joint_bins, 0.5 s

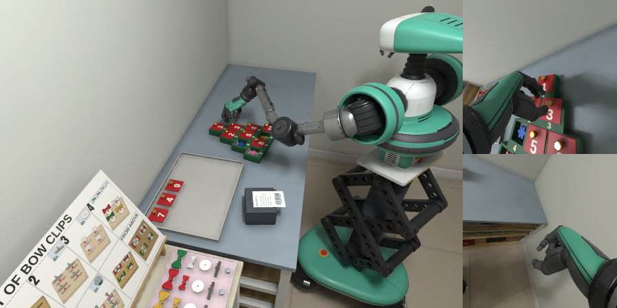R joints 20 60 37 131 74 -114 21, 364 -385 344, 0 0 -100, 100 -1 0, 10, tips 15 29 124, 15 65 126, 6 44 74, -10 40 66, -22 39 59. L joints 60 23 -39 66 5 -93 78, 661 304 81, 3 2 -100, -48 -87 -3, 24, tips 15 -27 125, 23 -67 126, 6 -66 126, -10 -40 66, -21 -39 60. Torso joints 230. Base. Camera -377 1042 928, 63 -44 -64, -58 -81 0

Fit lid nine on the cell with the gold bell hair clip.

127 128 128 128 128 128 128 29 128 128 128 128 128 128 128 128 128 128 128 128 128 128 128 101 182 149 172 159 140 100 65 128 128 128 128 128 128 128 128 128 128 128 128 128 128 128 128 128 128 128
